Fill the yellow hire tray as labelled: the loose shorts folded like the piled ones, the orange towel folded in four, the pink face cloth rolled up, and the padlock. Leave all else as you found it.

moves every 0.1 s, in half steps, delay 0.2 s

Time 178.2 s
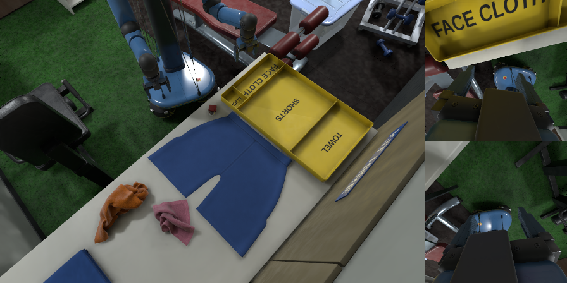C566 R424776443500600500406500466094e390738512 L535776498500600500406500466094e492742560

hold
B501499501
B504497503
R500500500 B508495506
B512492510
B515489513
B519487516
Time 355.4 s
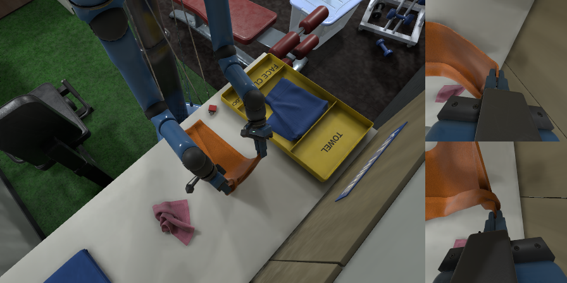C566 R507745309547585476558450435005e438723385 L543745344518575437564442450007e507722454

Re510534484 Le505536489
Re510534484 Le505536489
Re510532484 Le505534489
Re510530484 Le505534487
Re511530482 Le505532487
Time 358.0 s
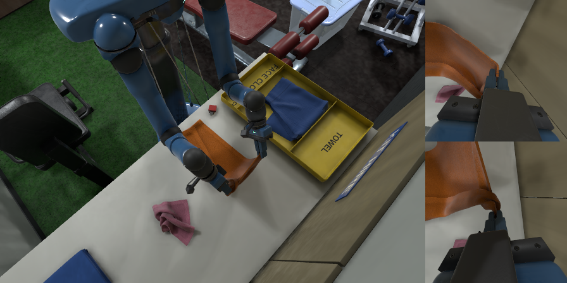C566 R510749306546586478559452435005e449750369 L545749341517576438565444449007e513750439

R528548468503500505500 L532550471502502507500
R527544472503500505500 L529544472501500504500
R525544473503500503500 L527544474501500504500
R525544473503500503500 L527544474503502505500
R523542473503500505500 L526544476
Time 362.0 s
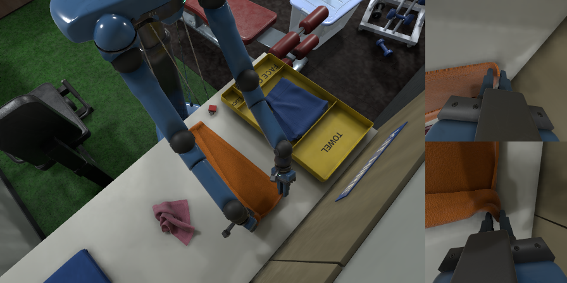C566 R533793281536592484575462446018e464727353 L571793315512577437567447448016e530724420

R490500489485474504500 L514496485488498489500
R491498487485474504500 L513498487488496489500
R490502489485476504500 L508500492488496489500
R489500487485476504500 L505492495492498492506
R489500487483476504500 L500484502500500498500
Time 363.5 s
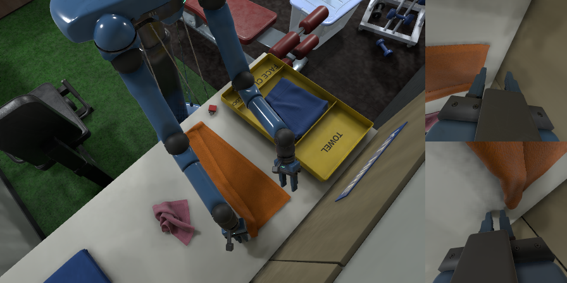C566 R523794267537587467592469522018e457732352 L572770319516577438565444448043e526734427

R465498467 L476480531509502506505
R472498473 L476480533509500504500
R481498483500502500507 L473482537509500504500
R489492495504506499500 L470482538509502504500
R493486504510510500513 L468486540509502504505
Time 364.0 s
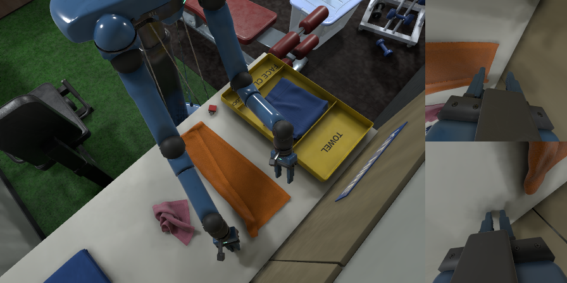C566 R514794259537587467592469522018e455727347 L566765328512582445567452444048e524739430

R492474508510512500500 L465486543509500504500
R489464512510512500508 L462488546509500506500
R486456517510512500500 L460490548509502506500
R483446519510512500507 L457492549509502504505
R481440520512512501500 L455492551509500504500
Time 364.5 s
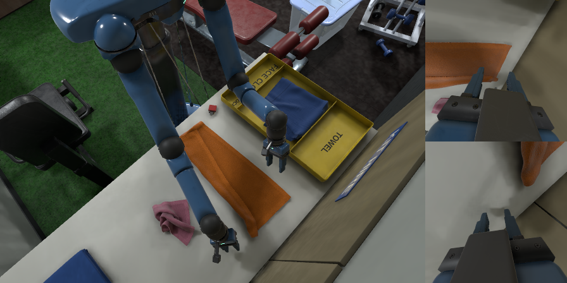C566 R511787260534589471594467510037e453729348 L556761340508587451569460440053e520744434

R481436520512512501506 L454494553511500505500
R478430522510512502500 L452498554511502507500
R481438520508510502500 L458500547507502506500
R489466512 L477500525
L492500506502500500503
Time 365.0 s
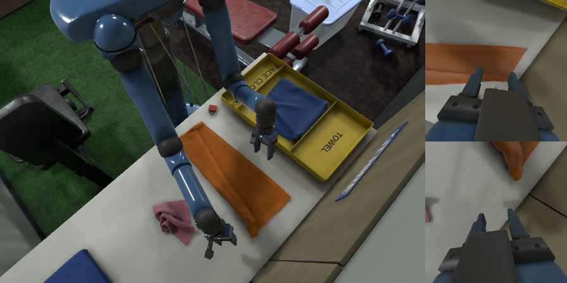C566 R506770266530592476595468496050e452732350 L544760354504591459570468436058e515750440

R500502500502500500500
L500500498
hold
hold
hold
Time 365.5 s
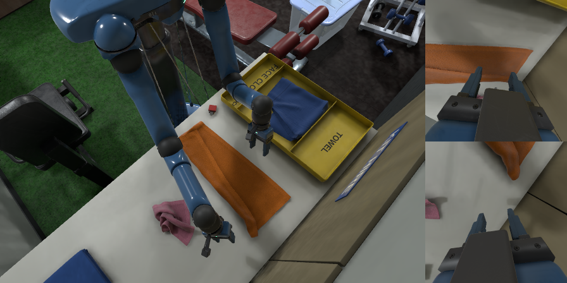C566 R505768267530593477595468494050e452732349 L542760356503592460570469435061e515751440

hold
hold
R500498500 L500498500
R500490500e500488500 L500490500e500488500
R500476500e500474500 L500476500e500474500
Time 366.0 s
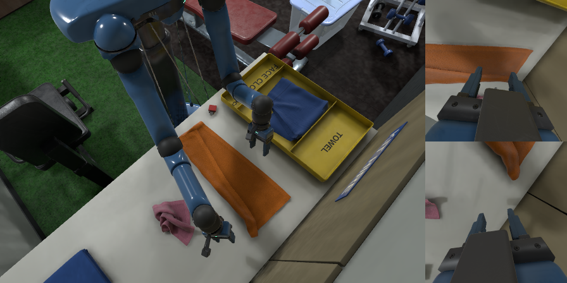C566 R505768267530593477595468494050e452732349 L542760356503592460570469435061e515751440

R500462500e500462500 L500462502e500462500
R500452502e500458500 L500454502e500458498
R500446502e500456498 L500448500e501454494
R500452500e500458500 L500452500e501456496
R500460500e500460500 L500460502e500460500
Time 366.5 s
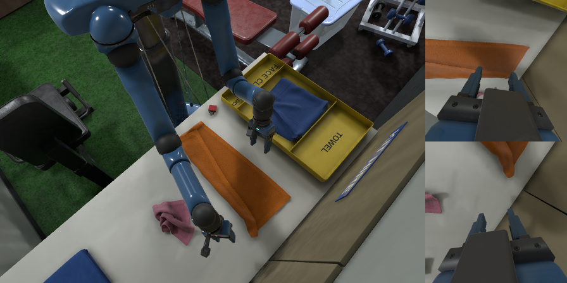C566 R505757267530593477595468494050e452722349 L542749356503592460570469435061e515741440

R500462500e500460500 L500462502e500460500
R500460500e500460500 L500460500e500460500
R500458500e500460500 L500460500e500460500
R500458502e500460500 L500458502e500460500
R500458502e500460500 L500458502e500458500
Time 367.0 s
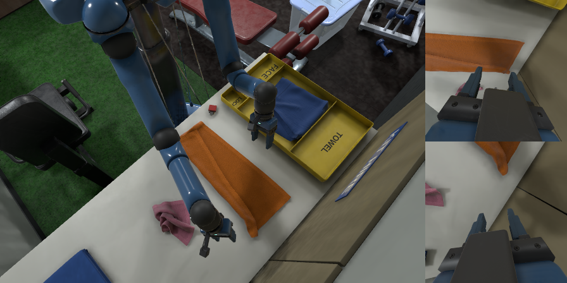C566 R505746267530593477595468494050e452711349 L542738356503592460570469435061e515729440

R500460500e500460500 L500460500e500458500
R500460500e500460500 L500462500e500460500
R500462500e498462500 L498462500e500460500
R500470500e498464501 L498470500e497464503
R498484501e498476501 L500484502e499476506
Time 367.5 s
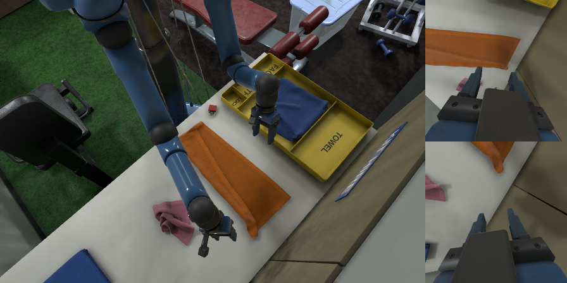C566 R505734267530593477595468494050e452700349 L542727356503592460570469435061e515718440

hold
R500500500
hold
hold
hold
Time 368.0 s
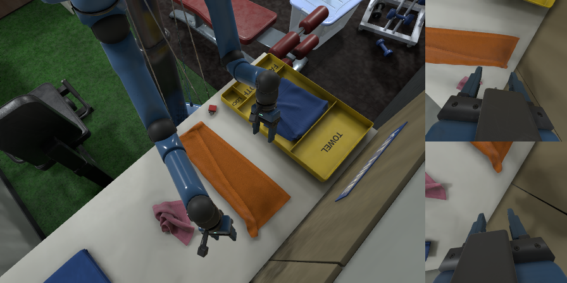C566 R505733267530593477595468494050e452697349 L542725356503592460570469435061e515716441

R490506533504510499500
R481516563508520500503
R478522575510524500500
R480520575512524501500
R480520575513524499500 L500498500
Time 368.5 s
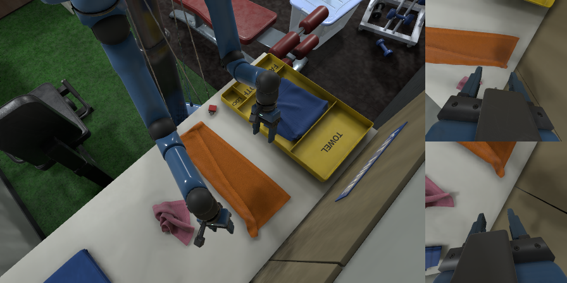C566 R502736277527594478593469482050e449705357 L542725356503592460570469435061e515715441

R479522571513524499500
R479522569512524501500
R481520570512524501500
R481520570512524501500
R479522569512524501503
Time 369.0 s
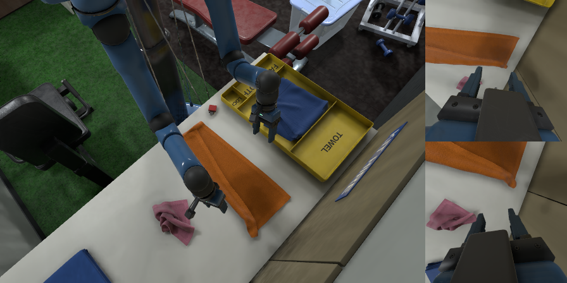C566 R496742299523596483585472455053e445717370 L542725356503592460570469435061e515715440

R479522569512524501500
R480522567512522501504
R480522565513522499500
R483520564511524498500
R483520564510524500500
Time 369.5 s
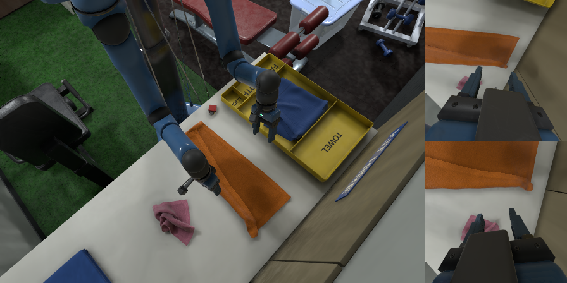C566 R491748315520597488574478437057e439724382 L542725356503592460570469435061e515715440

R481520563512524501500
R481522563512524501500
R481522561512522501503
R482520559512522501500
R482520559510524500500
